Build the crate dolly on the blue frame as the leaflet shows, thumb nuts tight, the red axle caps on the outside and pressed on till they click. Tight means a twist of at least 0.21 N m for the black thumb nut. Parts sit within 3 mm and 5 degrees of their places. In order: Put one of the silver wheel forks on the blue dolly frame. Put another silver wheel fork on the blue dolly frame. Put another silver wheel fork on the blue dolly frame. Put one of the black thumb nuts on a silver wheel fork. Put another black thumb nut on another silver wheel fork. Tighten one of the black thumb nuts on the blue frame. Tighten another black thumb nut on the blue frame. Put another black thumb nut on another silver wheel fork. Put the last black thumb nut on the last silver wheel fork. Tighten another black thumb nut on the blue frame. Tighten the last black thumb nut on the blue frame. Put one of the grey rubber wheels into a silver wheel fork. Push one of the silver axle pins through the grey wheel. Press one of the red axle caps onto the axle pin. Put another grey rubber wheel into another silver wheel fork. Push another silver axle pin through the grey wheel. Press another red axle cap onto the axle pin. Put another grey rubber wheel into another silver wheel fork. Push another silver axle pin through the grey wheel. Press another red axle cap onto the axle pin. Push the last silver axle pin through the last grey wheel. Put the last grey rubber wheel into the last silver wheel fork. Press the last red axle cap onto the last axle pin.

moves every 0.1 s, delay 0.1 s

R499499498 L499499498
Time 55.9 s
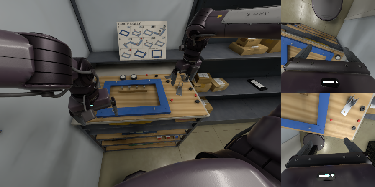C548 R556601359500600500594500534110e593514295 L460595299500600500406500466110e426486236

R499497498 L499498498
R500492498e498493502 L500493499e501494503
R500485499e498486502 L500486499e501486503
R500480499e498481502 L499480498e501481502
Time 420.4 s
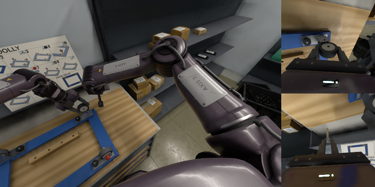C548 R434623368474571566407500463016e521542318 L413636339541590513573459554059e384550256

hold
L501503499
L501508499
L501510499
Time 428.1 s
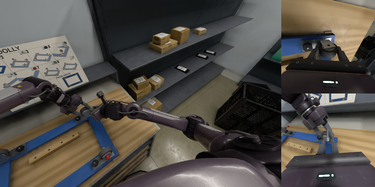C548 R430630332422550537553521582016e560614297 L413646339540590513573459554059e385555258

R499506487474510513500e496514481
R500508488474509512500e496512482
R500509490475508511500
R500510494478507509500
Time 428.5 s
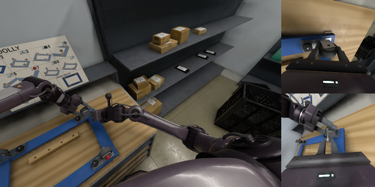C548 R429633327417548529555560557016e559621287 L413646339541590513573459554059e385555258

R500512496485504505500
R501514498492502503500
R501508499
hold
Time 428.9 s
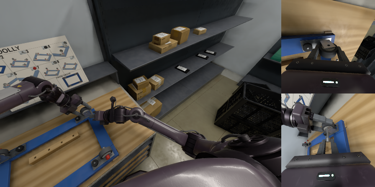C548 R429639326415547524553574541016e558624281 L413646339540590513573459554059e385555258

hold
R497504497500501500500
R492509495
R490510495
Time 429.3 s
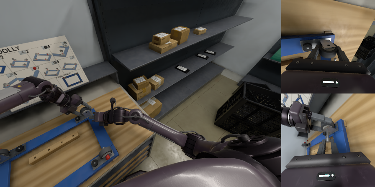C548 R427641325416547525554574540016e557624281 L413646339540591513573459554059e385555258

R492508496
R493506497500500500500
R495505498
R497503499
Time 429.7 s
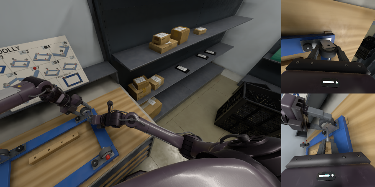C548 R423644324416548525554574540016e554625280 L413646339541590513573459554059e385555258

R498501500
hold
R500499500
hold
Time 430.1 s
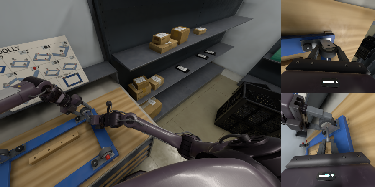C548 R422645324416548525554574540016e553625280 L413646339541590513573459554059e385555258

R501499500
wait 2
R501499500
hold
R500499501
R499499503
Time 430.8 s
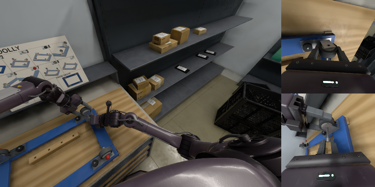C548 R422645325416548525554574540016e552625280 L413646339541590513573459554059e385555258

R499499503
R499499502
hold
hold
